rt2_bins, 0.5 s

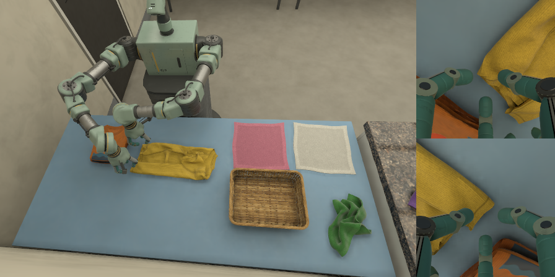R 584 -175 859, -1 0 -100, 9 -100 0, 34, tips 0 -25 146, 22 13 147, -22 13 146. L 448 -135 867, 0 1 -100, 29 96 0, 35, tips 0 25 147, 22 -13 147, -22 -13 147. Base. Camera 968 315 1835, -49 -10 -87, -8 99 -7

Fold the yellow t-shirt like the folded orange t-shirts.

0 128 128 128 128 128 128 194 128 128 128 128 128 128 128 128 128 129 122 125 128 127 145 192 128 128 128 128 128 128 128 128 128 128 128 128
